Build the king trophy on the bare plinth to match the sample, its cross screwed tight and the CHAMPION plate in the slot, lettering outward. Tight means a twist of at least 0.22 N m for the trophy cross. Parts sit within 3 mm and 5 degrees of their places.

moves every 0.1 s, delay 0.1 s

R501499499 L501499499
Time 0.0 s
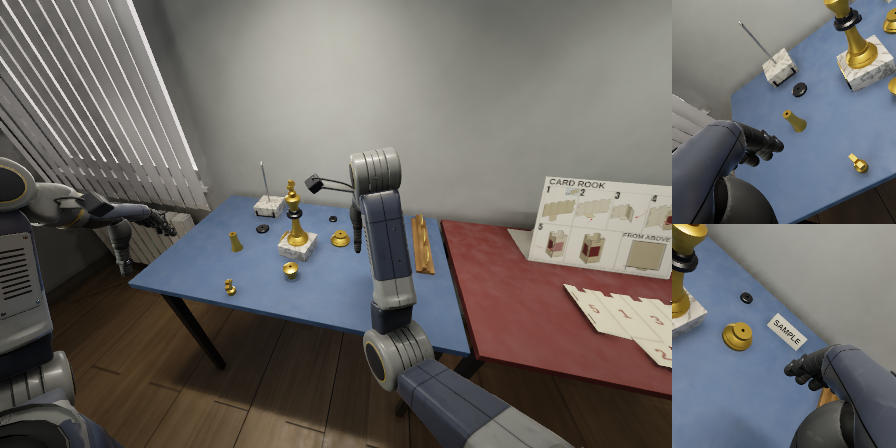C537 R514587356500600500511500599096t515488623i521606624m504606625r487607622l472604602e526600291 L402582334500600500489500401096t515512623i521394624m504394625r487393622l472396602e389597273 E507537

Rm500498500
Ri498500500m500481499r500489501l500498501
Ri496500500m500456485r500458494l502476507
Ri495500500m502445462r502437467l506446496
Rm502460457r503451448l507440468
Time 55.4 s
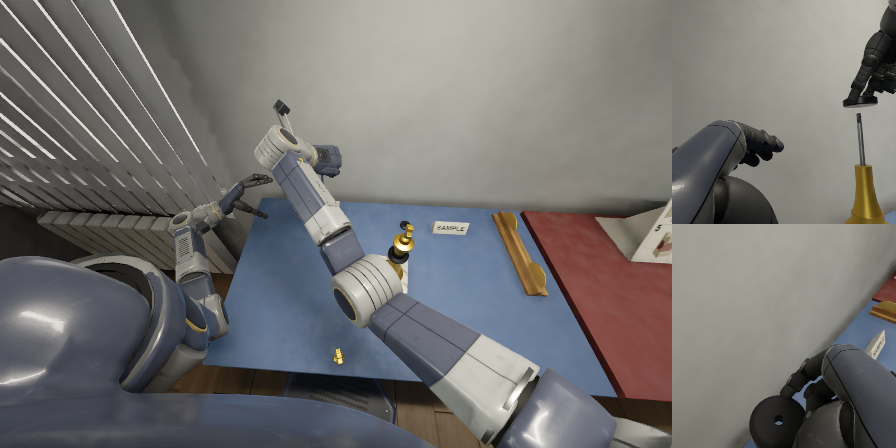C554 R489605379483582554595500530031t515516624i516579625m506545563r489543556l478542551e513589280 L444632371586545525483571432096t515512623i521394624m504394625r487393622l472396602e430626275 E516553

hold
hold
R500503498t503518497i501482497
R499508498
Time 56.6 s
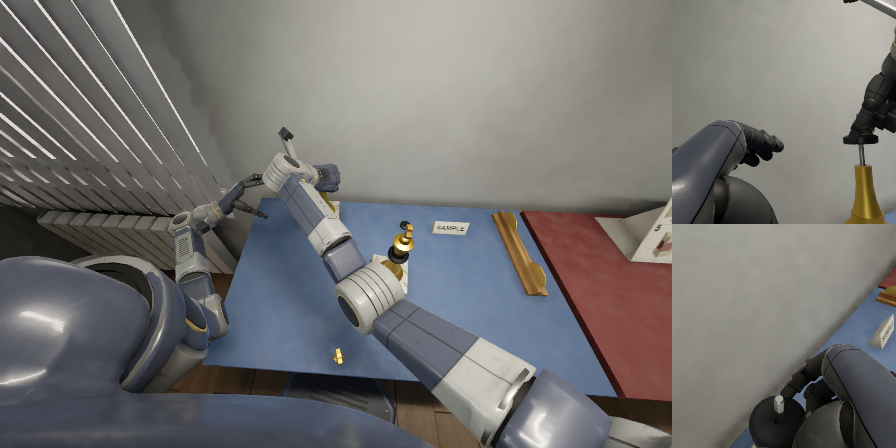C554 R489623379483582555595500530031t517516624i515579625m506545563r489543556l478542551e515595278 L444632371586545525483571432096t515512623i521394624m504394625r487393622l472396602e430626275 E516553

R501517498t500518497
R501510498t500513498i501486498
R501505498t500504500i500495500
Rt500499500i500501500
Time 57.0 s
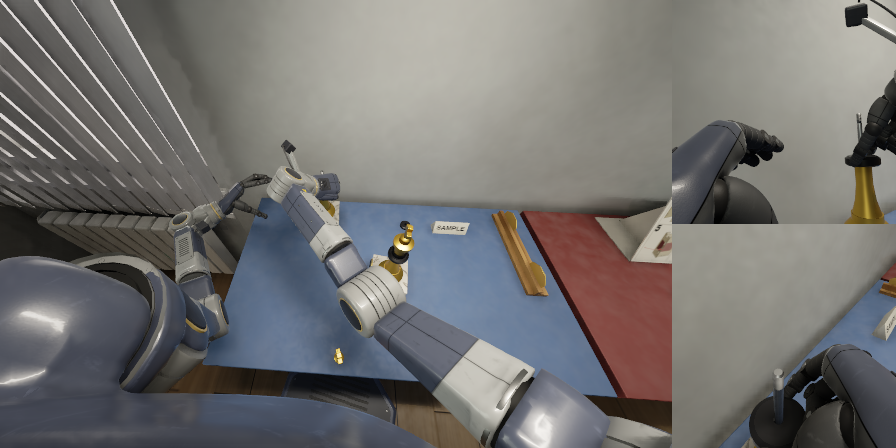C554 R489629379483582555595500530031t516515624i514579625m506545563r489543556l478542551e515596277 L444632371586545525483571432096t515512623i521394624m504394625r487393622l472396602e430626275 E516553

Rt500498500i500502500
Rt500497500i500503500
Ri500503500
R501499499
Rt500498500m500499505r500498504l501498502
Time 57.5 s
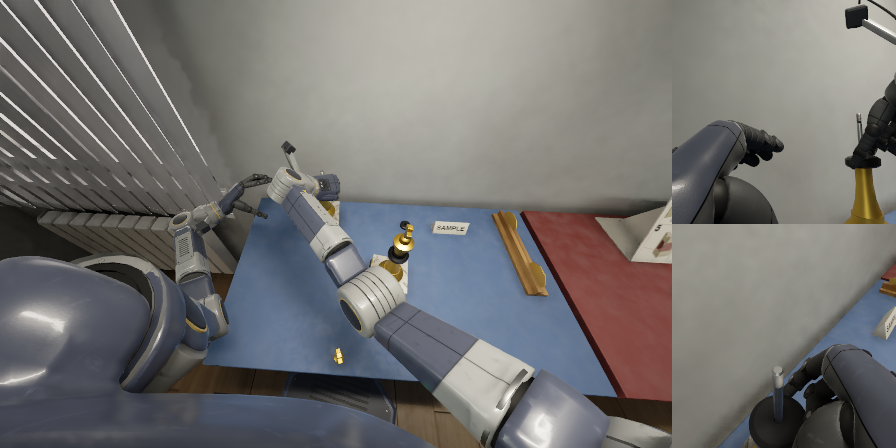C554 R489629379483582555595500530037t516512624i514583625m506545563r489543556l478542551e515596277 L444632371586545525483571432096t515512623i521394624m504394625r487393622l472396602e430626275 E516553

R501498497t499496500i500503500m500500506r500499504l501498503
R503496490m500500506r500498507l501498506
R506492481i501502500m500500505r500500504
R509485473m500499505r500500503
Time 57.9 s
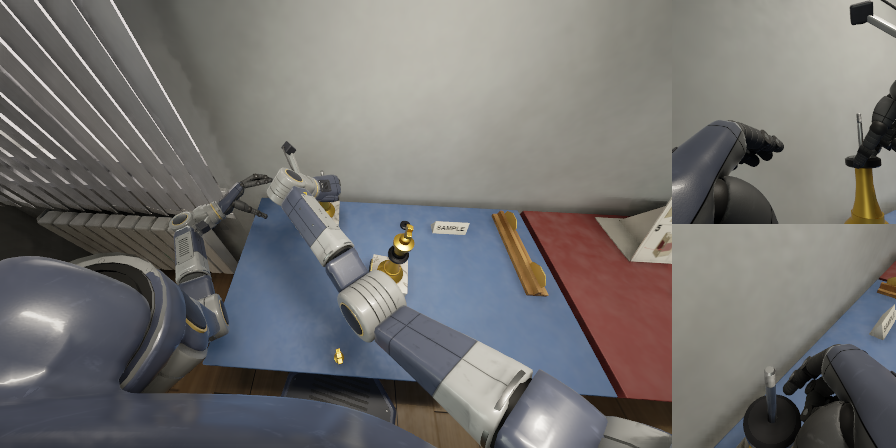C554 R490627374482582555595500530042t516508624i515586625m506544571r490541563l479539557e516600274 L444632371586545525483571432096t515512623i521394624m504394625r487393622l472396602e430626275 E516553

R513479468t499502500i500497500m500499504r500499504l500500503
R521476465500498500500t500506500i500495500m500499502r500499503l500500502
R530475464500497500500t500502500i500497500
R537476465500496500500t500505500i500495500e516524479
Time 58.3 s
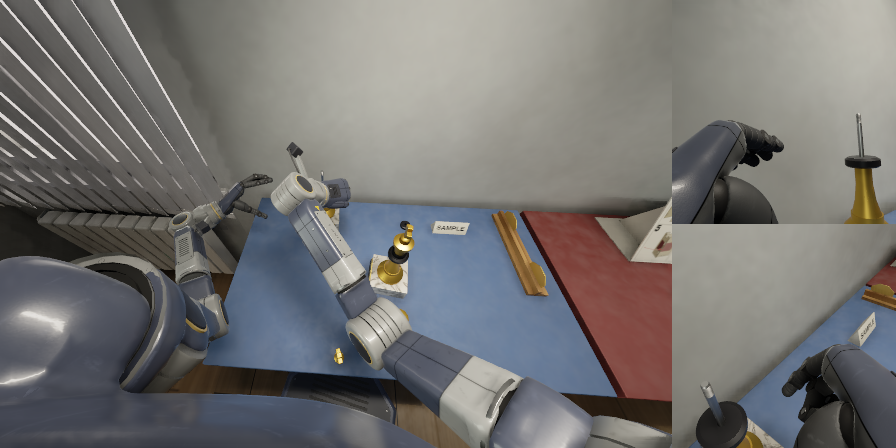C554 R499617361481582554594500533036t515512624i515582625m506543574r490540566l478539559e522613265 L444632371586545525483571432096t515512623i521394624m504394625r487393622l472396602e430626275 E516553

R541477468500494500500t500499500i500501500
R544479471500493500500
R547482475500494499500
R551486481500494499500
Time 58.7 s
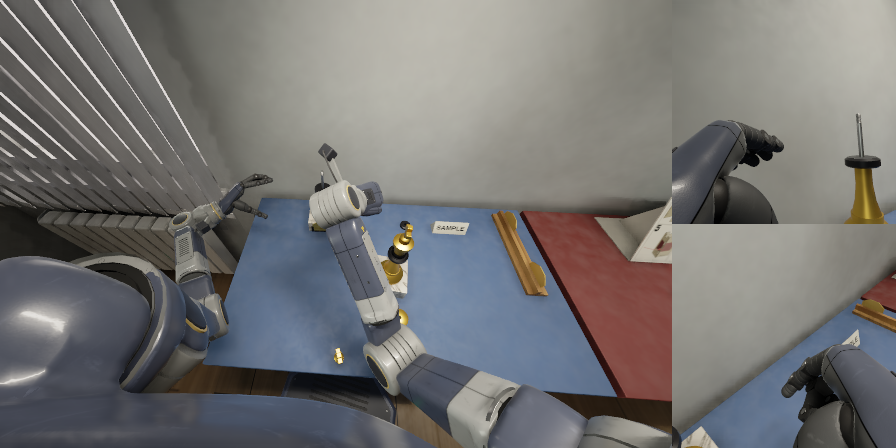C554 R517609348475582552591500542036t515511624i515583625m506543574r490540566l478539559e530621258 L444632371586545525483571432096t515512623i521394624m504394625r487393622l472396602e429626275 E516553

R554489488500494500500
R555493496500494500500
R555498502500494500500
R554505507500493500500
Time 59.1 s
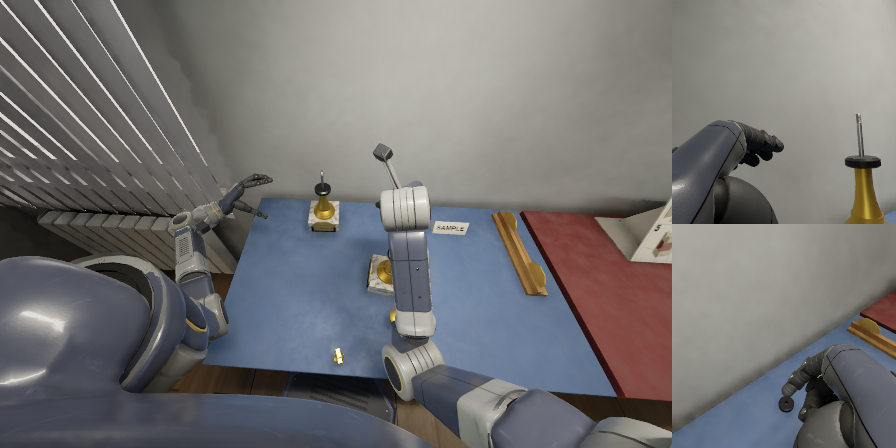C554 R541606346470582550586500551037t515511624i515583625m506543574r490540566l478539559e539624257 L443632371586545525483571432096t515512623i521394624m504394625r487393622l472396602e429625276 E516554

R551514511500493500500
R542526516500493500500
R530536521500492500500
R517544523501493500500
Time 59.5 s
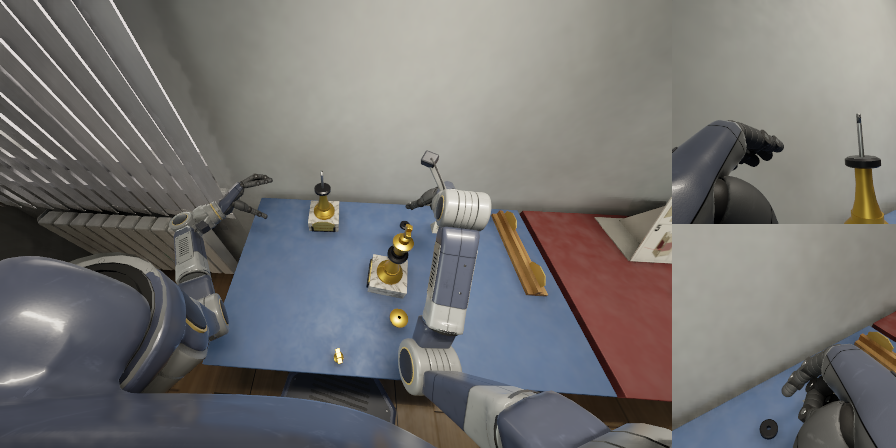C554 R559616354465582545579501561037t515511624i515583625m506543574r490540566l478539559e545626255 L443632371586545525483571432096t515512623i521394624m504394625r487393622l472396602e429625276 E516553

R508548524501494500500
R502550524500494500500
R500550523500494500500
R500551523501494499500
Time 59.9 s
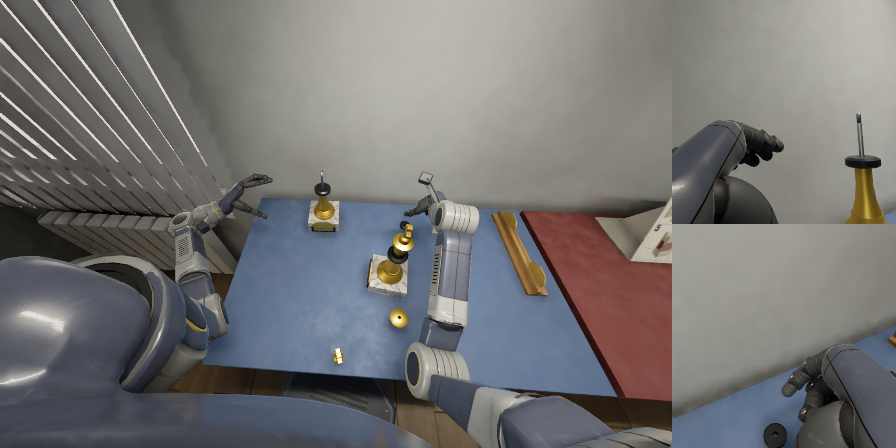C554 R561641366460582541572501569037t515511624i515583625m506543574r490540566l478539559e548627254 L443632371586545525483571432096t515512623i521394624m504394625r487393622l472396602e429625275 E516553

R501550523501495499500
R505546518500496500500
R508541512500497500500
R510531505
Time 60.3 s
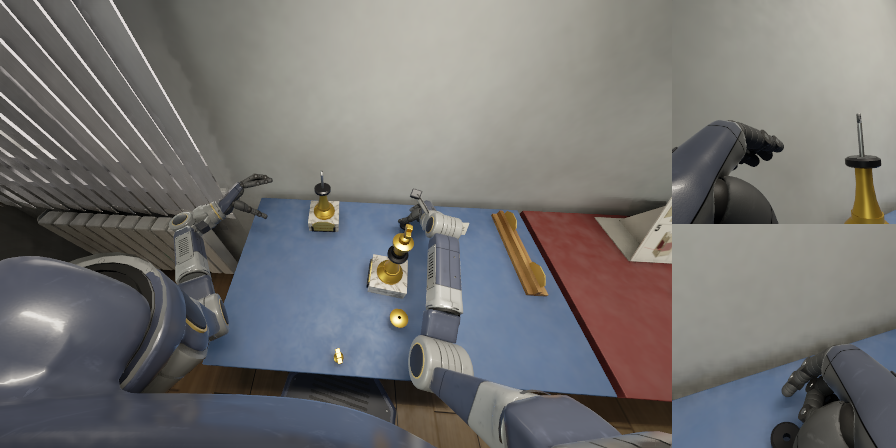C554 R564660373458582538568501573037t515511624i515583625m506543574r490540566l478539559e550626257 L443633371586545525483571432096t515512623i521394624m504394625r487393622l472396602e429625275 E516553

R509521500501499500500
R505510498
R501503498
hold
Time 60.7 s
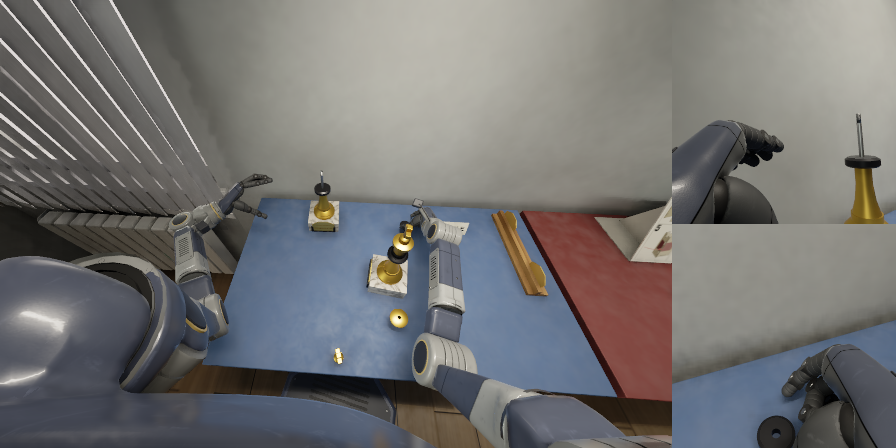C554 R566664373458582539568500574037t515511624i515583625m506543574r490540566l478539559e551626257 L443632371586545525483571432096t515512623i521394624m504394625r487393622l472396602e429626275 E516553

hold
hold
hold
R500506499
R500512500
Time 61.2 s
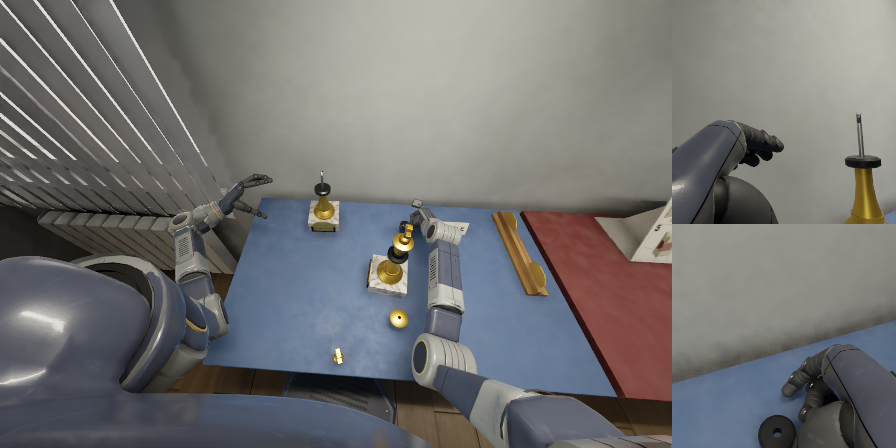C554 R566664373458582539568500574037t515511624i515583625m506543574r490540566l478539559e551626257 L443632371586545525483571432096t515512623i521394624m504394625r487393622l472396602e429625275 E516553

R501513499
R501510499
R500506499
R500502499
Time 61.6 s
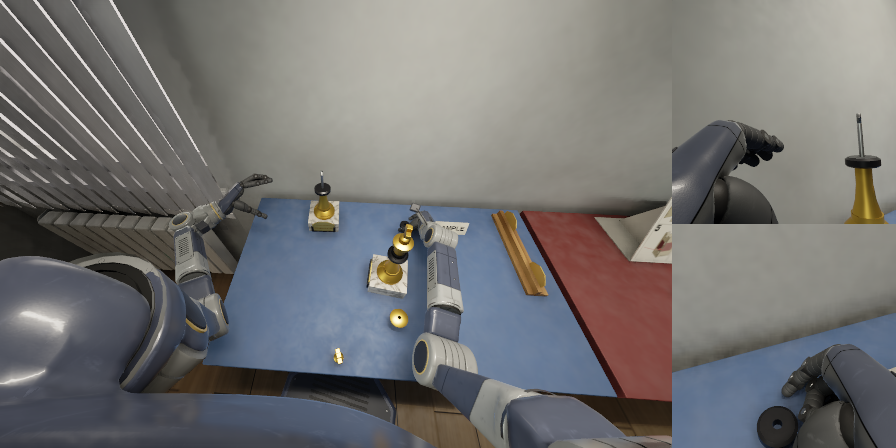C554 R566669373458582539568500574037t516511624i515583625m506543574r490540566l478539559e552626257 L443632371586545525483571432096t515512623i521394624m504394625r487393622l472396602e429625275 E516553

Rt499500500
Rt499504500i500496500
Rt499512500i500488500
hold
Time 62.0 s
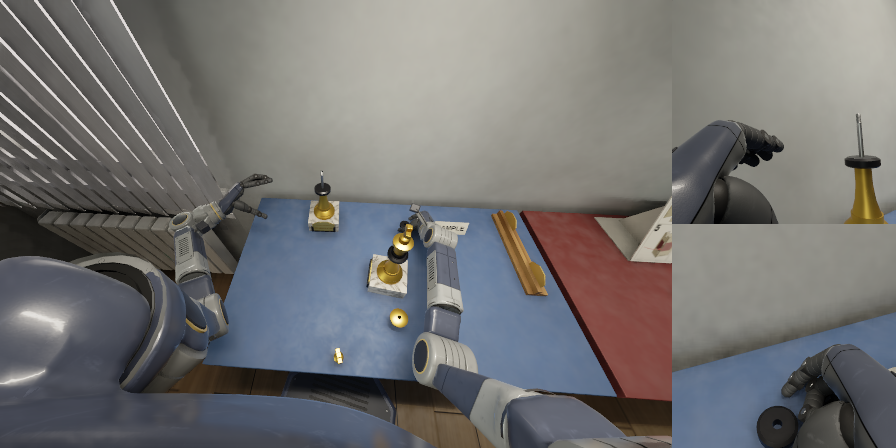C554 R566669374458582539568500574032t516513625i515579626m506543574r490540566l478539559e552626257 L443632371586545525483571432096t515512623i521394624m504394625r487393622l472396602e429625276 E516553

R500502498t499511500i500488500
Rt499509500i500494500
Rt499503500i500494500
Rt499503499i500493499
Rt499509498i501487497m500500497r500500497l501501498
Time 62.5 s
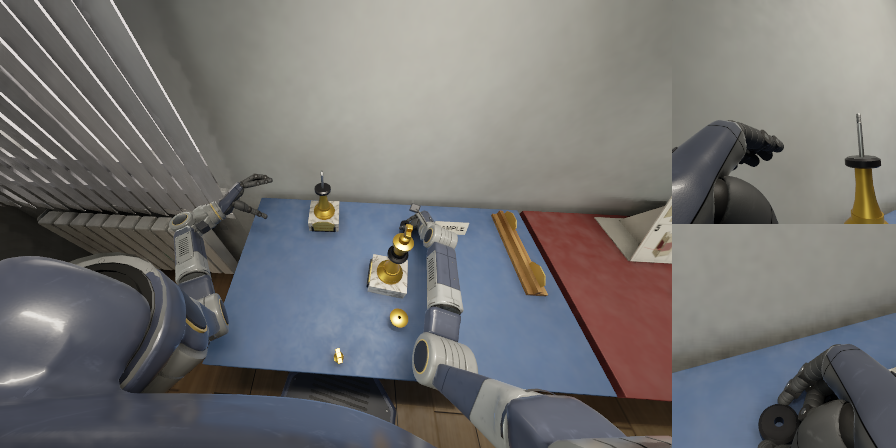C554 R566669374458582539568499574020t516521625i515570626m506543573r490540565l479539559e552626257 L443632371586545525483571432096t515512623i521394624m504394625r487393622l472396602e429625276 E516553

Rt500515496i502483495
Rm500500497r500500497l501500497
Rt500517496i502483496m500500497r500500497l501500498
Rm500500497l500500498
Rm500500497r500500497l500500498
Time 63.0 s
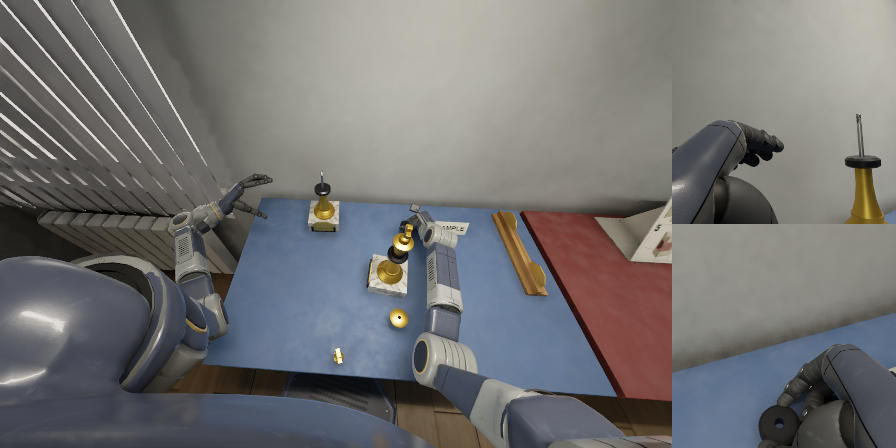C554 R566669374458582539568499574019t516522624i515568626m506543569r490540562l479540556e552626257 L443632371586545525483571432096t515512623i521394624m504394625r487393622l472396602e429625276 E516553

R500500498
R500492498499501500500m500500497r500501497l500501498
R500480498t501515497i502485496m500500497l500501498
R500464499500503500500t501510498i501490497m500500497r500501498l500501498
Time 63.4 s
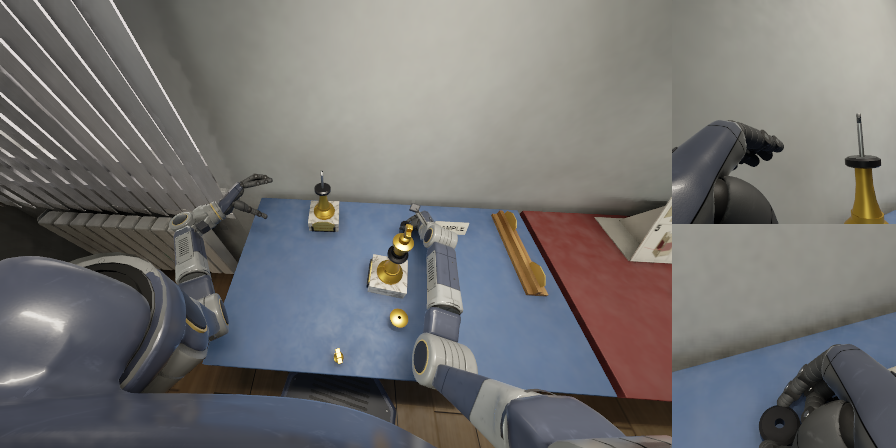C554 R566667373458582539568500573019t515522624i515569626m507543566r490541559l478540554e551626257 L443633371586545525483571432096t515512623i521394624m504394625r487393622l472396602e429625275 E516553

R499454499500505500500t501508499i501492498m500501498r500501498l500501498
R498448499500506500500t501509498i501491498
R497445499500507500500t500511498i501489498r500501499
R497444500500507500500t500513497i501488497r500501499
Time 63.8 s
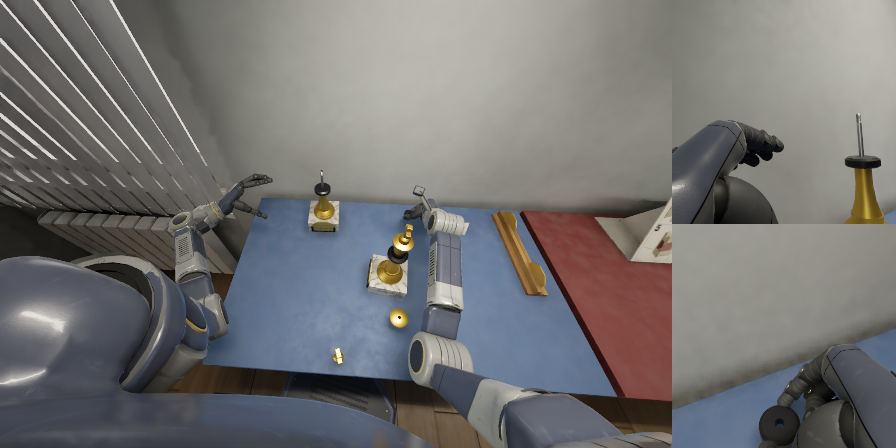C554 R565644373462582543575500566020t516522624i515569626m507544563r490542556l478542551e548625259 L443632371586545525483571432096t515512623i521394624m504394625r487393622l472396602e429626275 E516554

R497445500500506500500t501514497i502486496e490489520
R497445499500506501500t501516497i502484496m500501499
R496445499500506501500t502517496i503483495
R489447500500507500500t501517496
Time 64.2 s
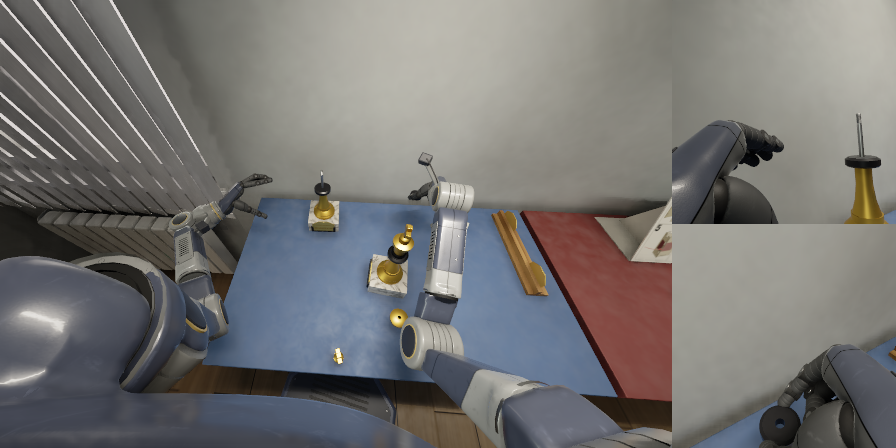C554 R564622373465582546580500560020t516522624i515569625m507545563r490542556l478542551e544619268 L443632371586545525483571432096t515512623i521394624m504394625r487393622l472396602e429625275 E516554

R480451500500508499500t501515497i502486497
R466461501500508500500t501516496i502484496
R455473503500508500500t501515497i502486497r500501500
R449486504500507500500t501513498i502487497
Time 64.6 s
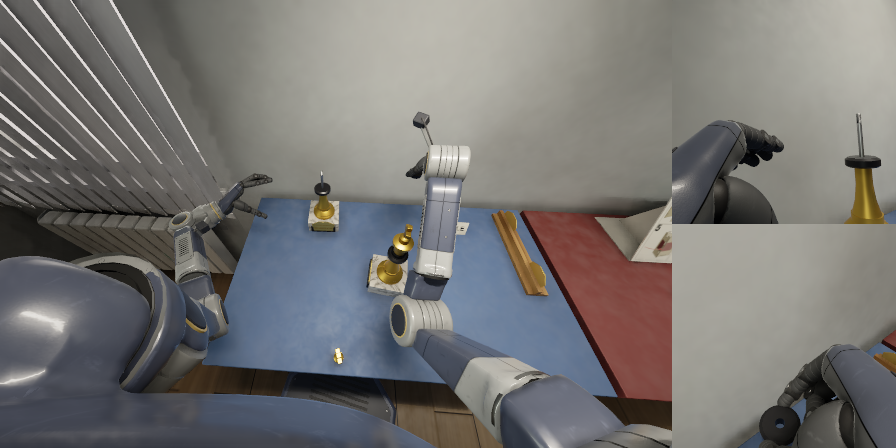C554 R549602375472582550588500548020t516522624i515569626m507545562r490543556l478542551e536612275 L443632371586545525483571432096t515512623i521394624m504394625r487393622l472396602e429626275 E516553

R447495503500507500500t500511498i501488497
R446499503500506500500t501513498i502487497
R446499504500506500500t500508498i501491498
R446499503500506500500m500500501
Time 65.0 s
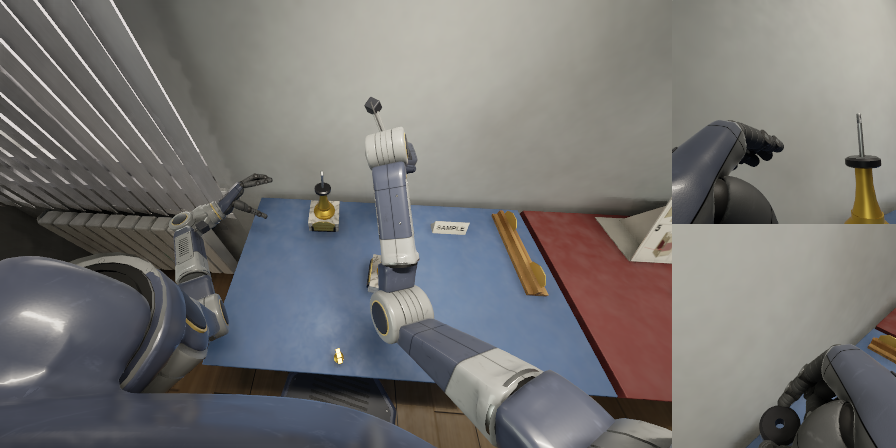C554 R528601376477582553592500540020t516522625i515569626m507545562r490543556l478542551e527606277 L443632371586545525483571432096t515512623i521394624m504394625r487393622l472396602e429626275 E516553

R446499503500506500500t501509498
R450501503500505500500r499500501
R454503503500504501500
R460505502500503501500t501511498i502489498
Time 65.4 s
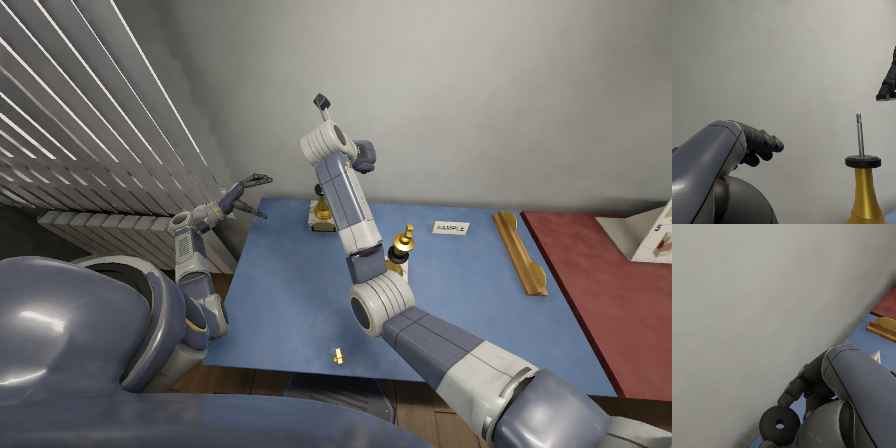C554 R505602378482582554595500532020t516521624i515569626m506545563r490543556l478542551e517596279 L444632371586545525483571432096t515512623i521394624m504394625r487393622l472396602e430626275 E516553

R466506501t500510498i501491498
R474506501t500509499i501492498
R481505500
R490502499m500499501l501500501
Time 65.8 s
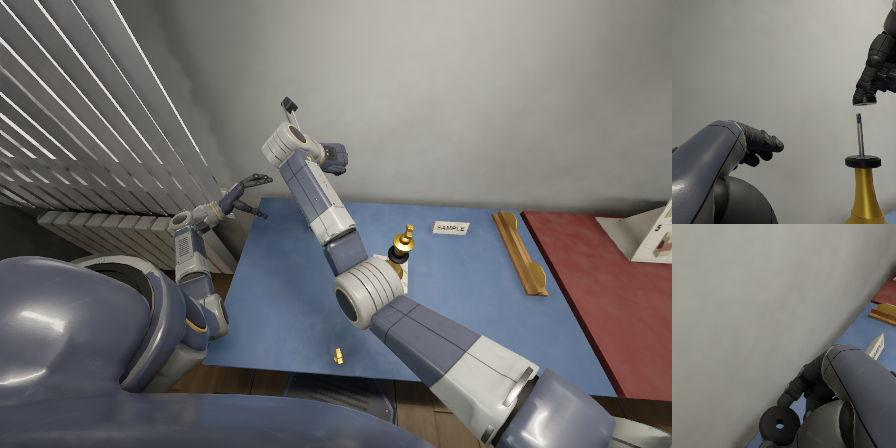C554 R490605379483582555595500530020t516521624i515569625m506545563r489543557l478542551e512589280 L444632371586545525483571432096t515512623i521394624m504394625r487393622l472396602e430626275 E516553

hold
hold
hold
R501504499
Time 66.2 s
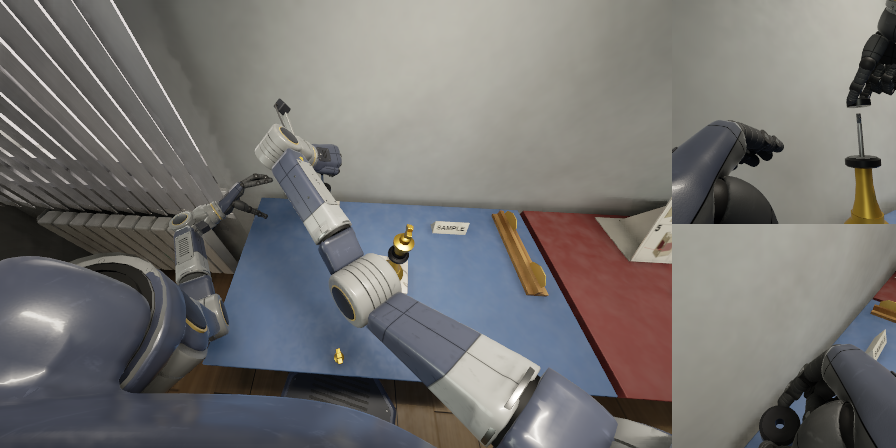C554 R489605379483582554595500530020t516522625i515569625m507544564r489543557l478542552e512589280 L444632371586545525483571432096t515512623i521394624m504394625r487393622l472396602e430626275 E516553

R500509500501500501500
R500511499
R501511498
R501517498
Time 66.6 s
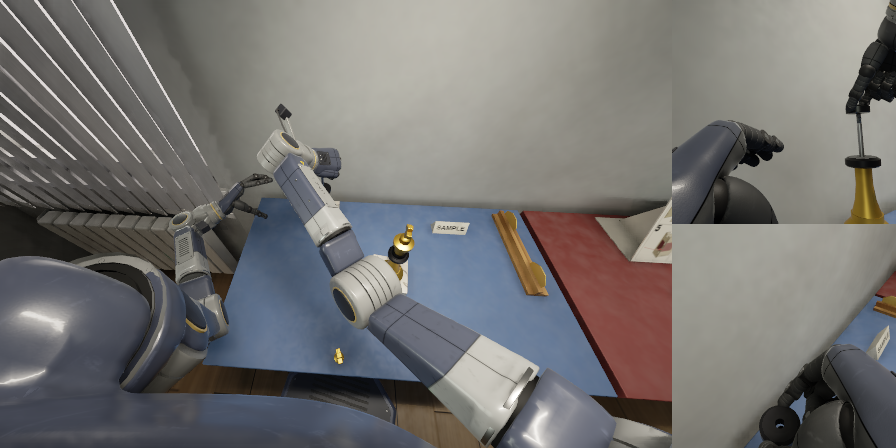C554 R489610380482582555595501530020t516522625i515569625m507544564r489543557l478542552e513591279 L444632371586545525483571432096t515512623i521394624m504394625r487393622l472396602e430626275 E516553

R501524499
R501528499
R501527498
R501520498
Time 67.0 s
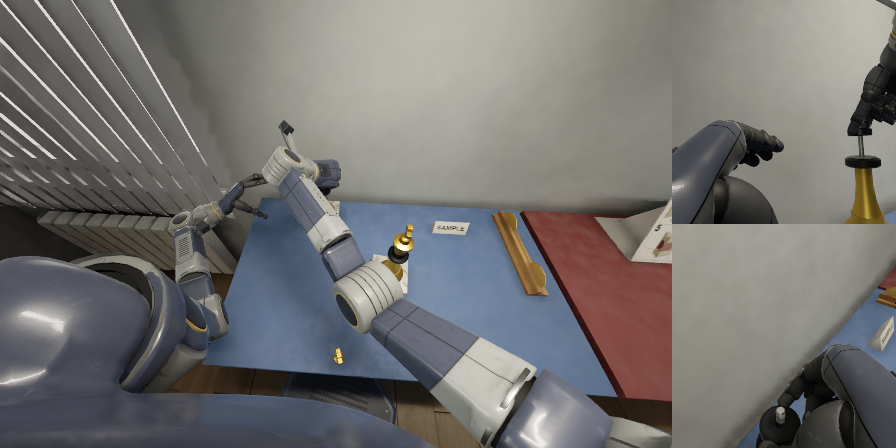C554 R489620380482582555595501530020t516522625i515569625m507544564r489543557l478542552e514594278 L444632371586545525483571432096t515512623i521394624m504394625r487393622l472396602e430626275 E516553

R501513498t501506499i501493499
R501506499t500502500i500498500
R501501499t500499500i500501500
Rt500498500i500502500
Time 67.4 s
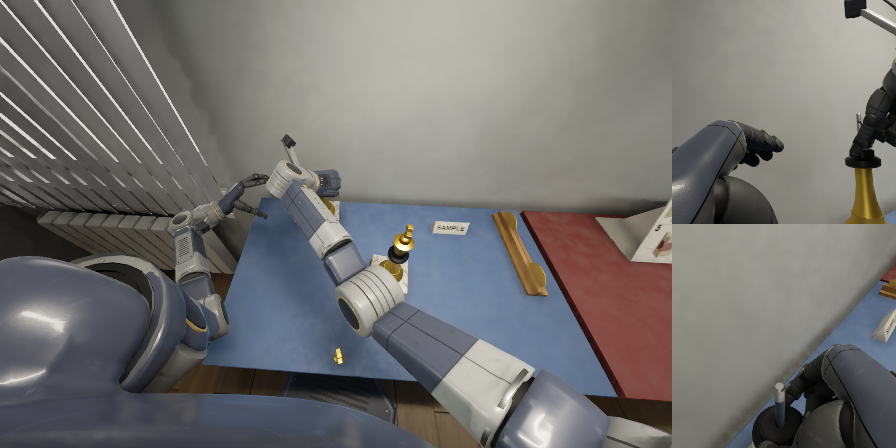C554 R489625380482581555595501530022t516520625i515570626m507544564r489543557l478542552e514595278 L444632371586545525483571432096t515512623i521394624m504394625r487393622l472396602e430626275 E516553

Rt500497500i500503500
Rt500497500i500503500
Rt500499500i500503500m500500502r500499502l500499501
R501499498m500499505r500500503l500500503
Rm500500506r500498505l500500503
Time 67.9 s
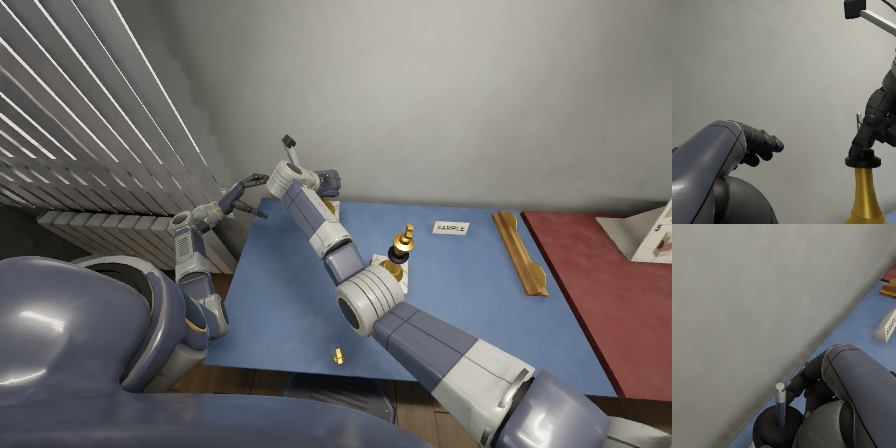C554 R489625380482581555595501530026t516518625i515574626m507544566r489543559l478541553e514595278 L444632371586545525483571432096t515512623i521394624m504394625r487393622l472396602e430626275 E516553

Rm500500506r500500504l500499503
Rt499501500m500500505r501497504
Rr501498503l500500502
Rr500499503l501500502
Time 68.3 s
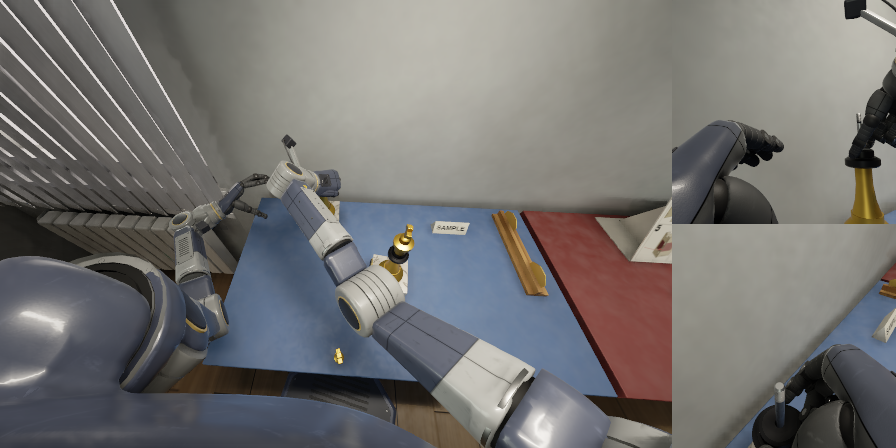C554 R489625380482581555595501530025t515519625i515575626m507544573r490540564l478540556e515595278 L444632371586545525483571432096t515512623i521394624m504394625r487393622l472396602e430626275 E516553

R501499497t500497500i500503500
R504496490l501499502
R506492482i500503500
R508487474
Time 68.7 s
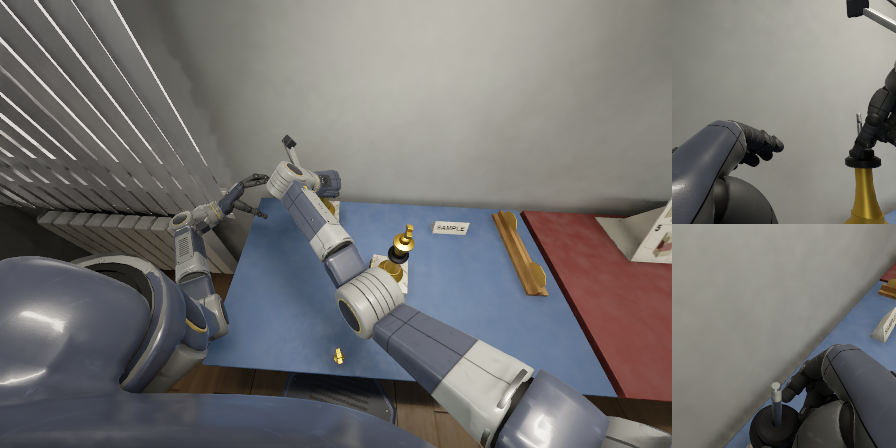C554 R490624377482581555595501530029t515516625i515577626m507544574r490540566l479540559e515599275 L444632371586545525483571432096t515512623i521394624m504394625r487393622l472396602e430626275 E516553

R509482468500499500500t500497500i500503500
R507483460500495500500t500489500i500511500e505527474
R504487452500490499500t500489500
R501493448500486499500
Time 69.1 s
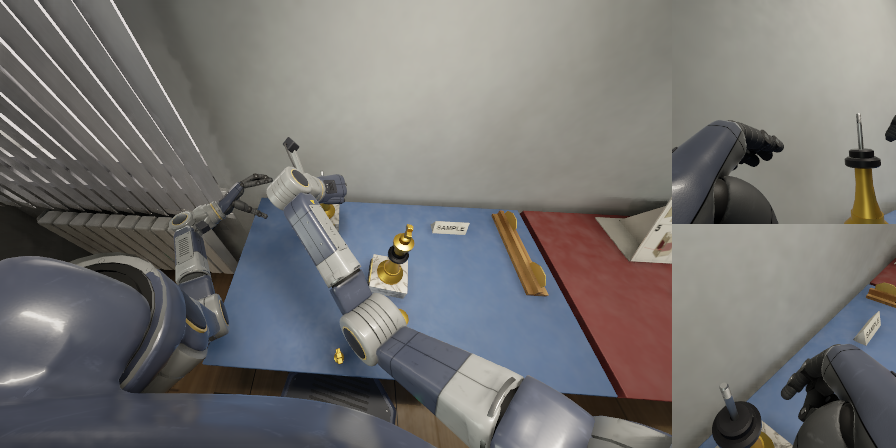C554 R493618362478581554593501536039t515510625i515585626m507544574r490540566l479539559e518612263 L444632371586545525483571432096t515512623i521394624m504394625r487393622l472396602e430626275 E516553

R498498447500483500500
R498500447500482500500
R500500448500481499500
R505500449499481499500
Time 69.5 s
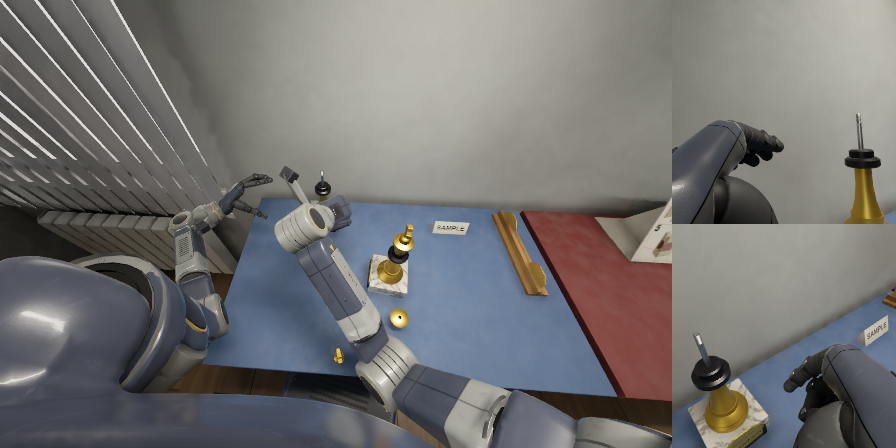C554 R492617336464581546579500561047t515504625i515589626m507544574r490540566l479539559e529624249 L444632371586545525483571432096t515512623i521394624m504394625r487393622l472396602e430626275 E516553

R510500450499482500500
R515500452500481500500
R520500453500481500500
R525500454500482500500
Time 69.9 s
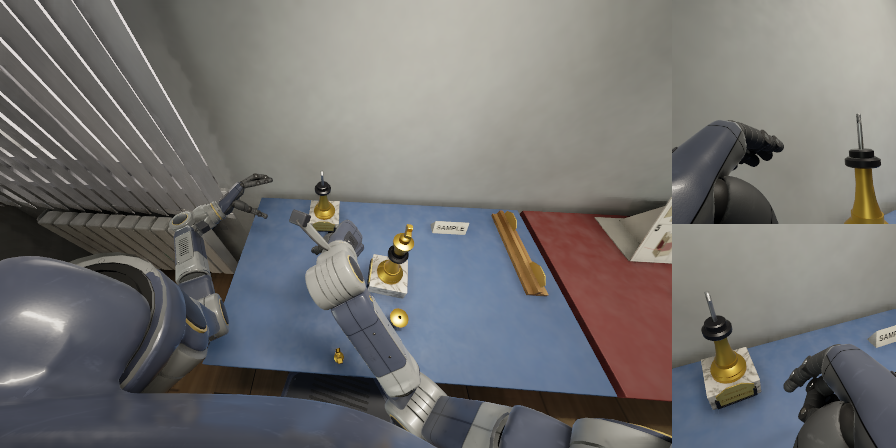C554 R497617317454581536562500579047t515504625i515589626m507544574r490540566l479539559e544631235 L444632371586545525483571432096t515512623i521394624m504394625r487393622l472396602e430625276 E516553

R528500455500481500500
R530501457499481500500
R530503459499482500500
R530507466500482499500
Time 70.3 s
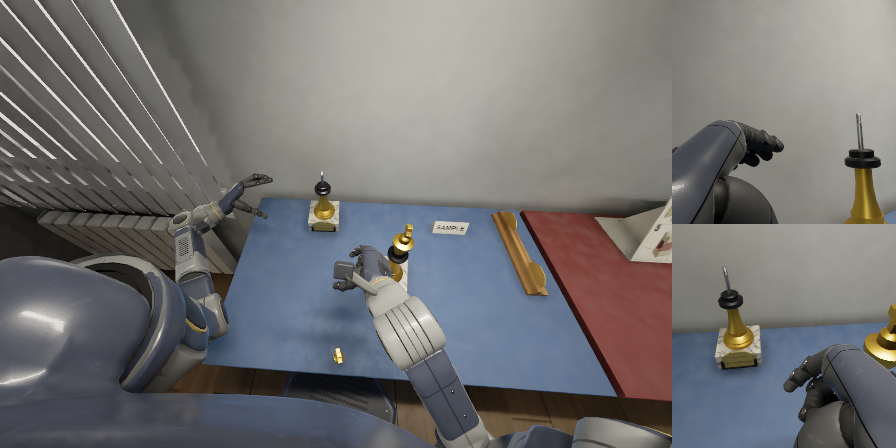C554 R509617298446582521537500593047t515504625i515589626m507544574r490540566l479539559e564631216 L443632371586545525483571432096t515512623i521394624m504394625r487393622l472396602e429625276 E516554

R529512473500482499500e537479445
R529518482500482500500e528475449
R531524489500481501500
R532531498500481501500
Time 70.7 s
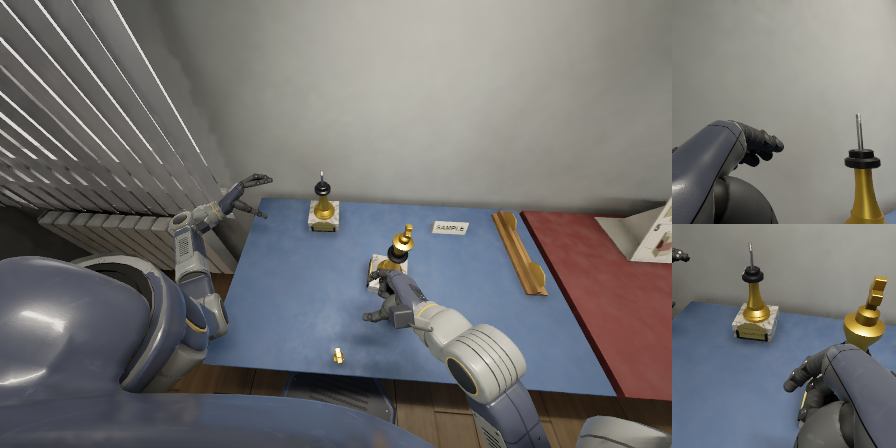C554 R522624287443582506510500599047t515504625i515589626m507544574r490540566l479539559e576622194 L443632371586545525483571432096t515512623i521394624m504394625r487393622l472396602e429625276 E516553

R531535506500482500500
R531538511500482500500
R530539511500482501500
R525537505501486501500
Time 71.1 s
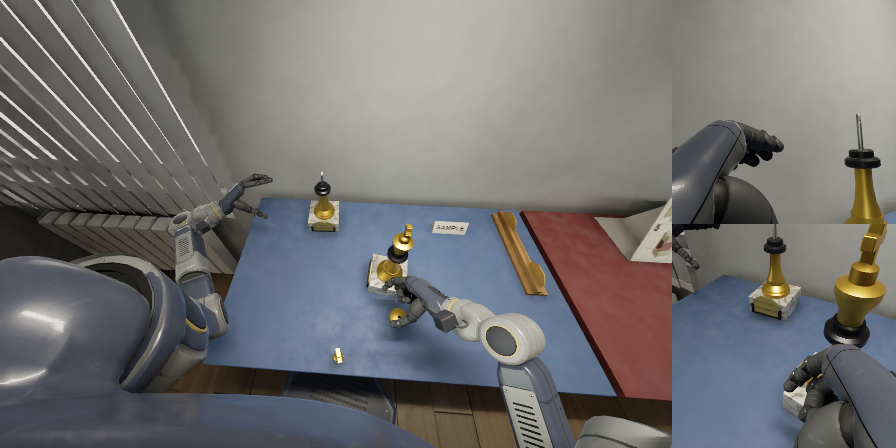C554 R538642291444582488479501598047t515504625i515589626m507544574r490540566l479539559e576623197 L443632371586545525483571432096t515512623i521394624m504394625r487393622l472396602e429625276 E516553

R520534498501490500500
R514527492e506496497
R508518491500498499500
R503509494
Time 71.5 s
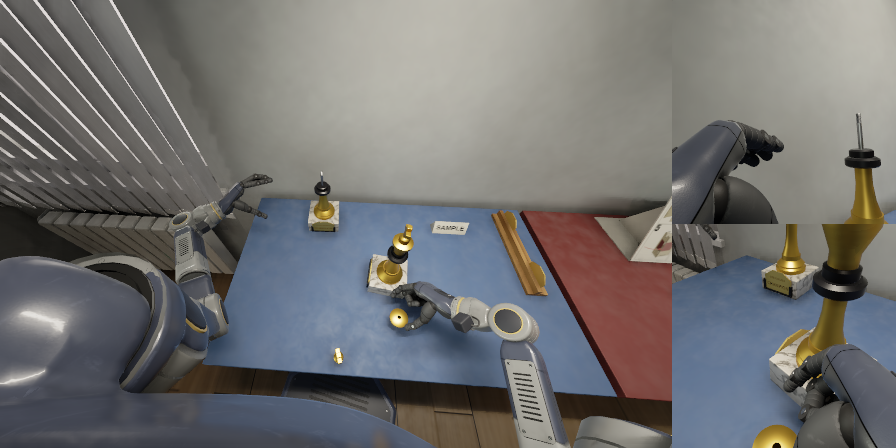C554 R544654289445582483470500596047t515504625i515589626m507544574r490540566l479539559e577622196 L443632371586545525483571432096t515512623i521394624m504394625r487393622l472396602e429625276 E516553

hold
R500500499
hold
hold
hold
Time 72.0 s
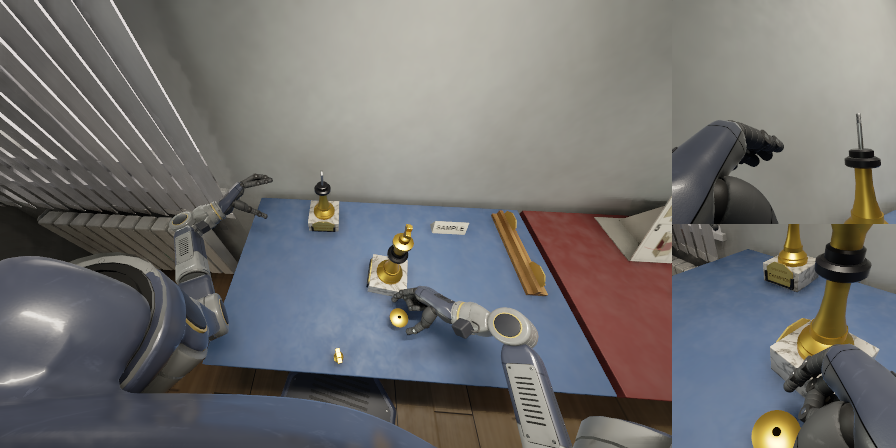C554 R544655288445582483470500595047t515504625i515589626m507544574r490540566l479539559e577622196 L443632371586545525483571432096t515512623i521394624m504394625r487393622l472396602e429625276 E516553

R500507499
R500515499
R500517499
R500514499
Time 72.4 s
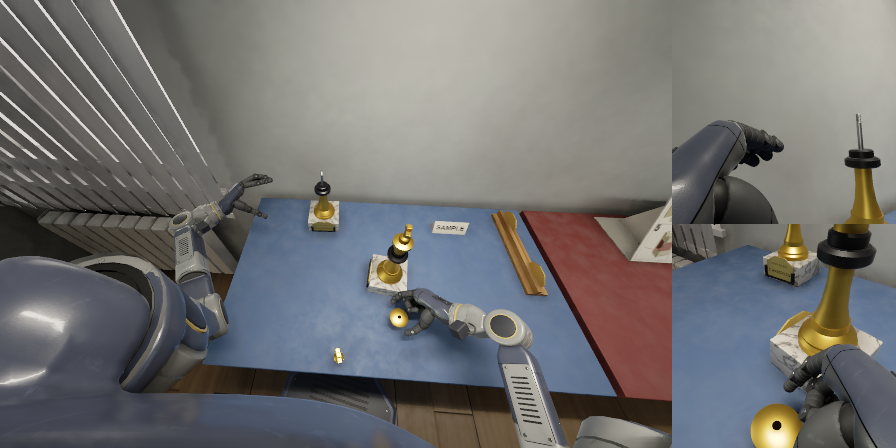C554 R544661288445582483470500595047t515504625i515589626m507544574r490540566l479539559e577622196 L443632371586545525483571432096t515512623i521394624m504394625r487393622l472396602e429625276 E516553

R500508499
hold
hold
Rt500503500i500498500
Rt500510500i500490500
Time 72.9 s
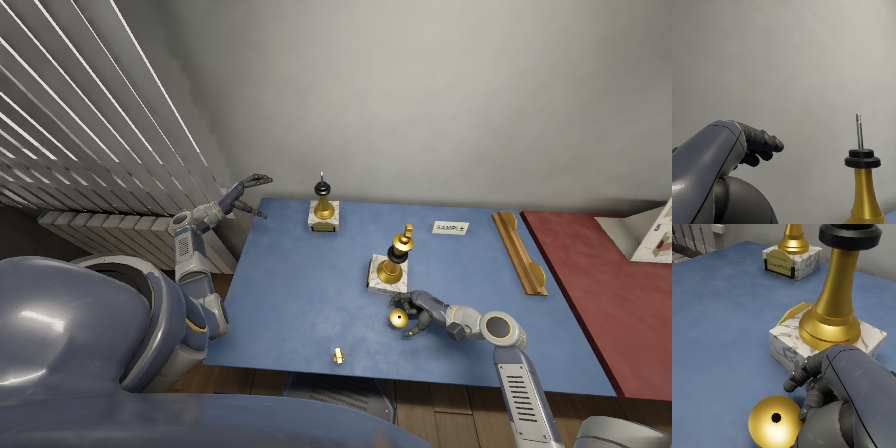C554 R544662288445582483470500595046t515505625i515589626m507544574r490540566l479539559e577622196 L443632371586545525483571432096t515512623i521394624m504394625r487393622l472396602e429625276 E516553

Rt500510500i500490500
Rt500510500i500490500
Rt500509500
Rt500508500i500494500
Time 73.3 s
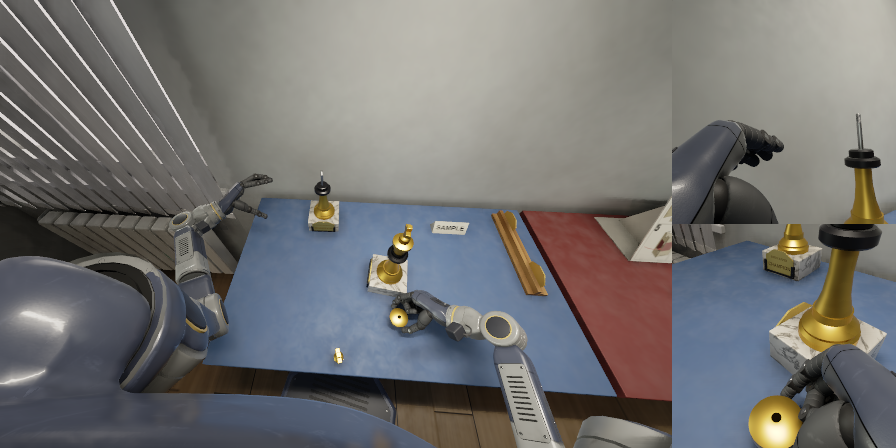C554 R544662288445582483470500595029t515516625i515578626m507544574r490540566l479539559e577622196 L443632371586545525483571432096t515512623i521394624m504394625r487393622l472396602e429625276 E516553

Rt501500499i501495499
Rt501506499i502488498m500500498r500500498l500500499
Rt501513497i502482496m500500497r500500497l500500497
Rt501517497m500500497
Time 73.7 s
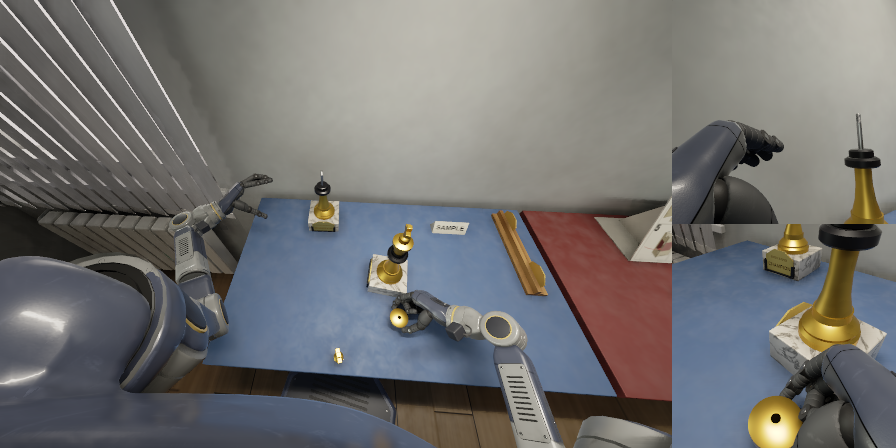C554 R544662288445582483470500595029t515515624i515574625m507544572r490540565l479539558e577622196 L443632371586545525483571432096t515512623i521394624m504394625r487393622l472396602e429625276 E516553

Rt501519497i501483497m500500497r500500497l501501498
Ri502483497m500500497r500500497l501501498
Rm500500497l501501498
Rm500500497r500500497l500500498
hold
